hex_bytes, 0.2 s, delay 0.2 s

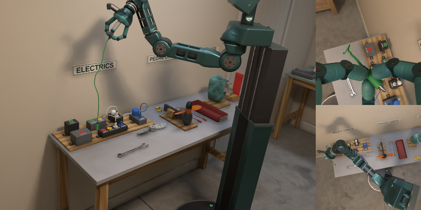R -200 357 1550, -52 84 -12, 4 17 98, 9, tips 0 -10 136, 12 7 137, -12 7 136. Base. Camera 1773, 4 41 91, 100 -9 0

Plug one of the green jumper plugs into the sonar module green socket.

6A78AF9A17D28577B7FFF8008008007F3800800800800800800800800
